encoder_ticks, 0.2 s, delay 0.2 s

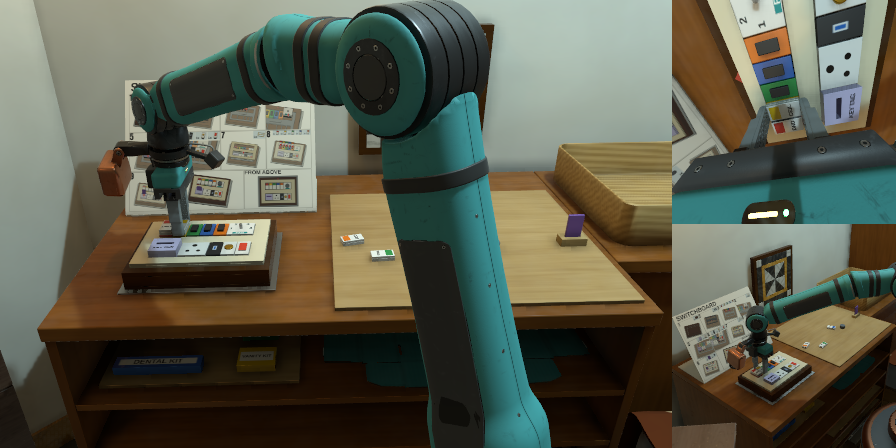R joints -51 13 96 0 71 -48, 511 551 847, 0 0 -100, -99 -15 0, 42. Camera -379 145 1318, 88 11 -46, 12 -99 -1
1471,2193,3143,2047,2853,1505,42

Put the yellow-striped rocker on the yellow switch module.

1472,2192,3142,2049,2855,1504,32
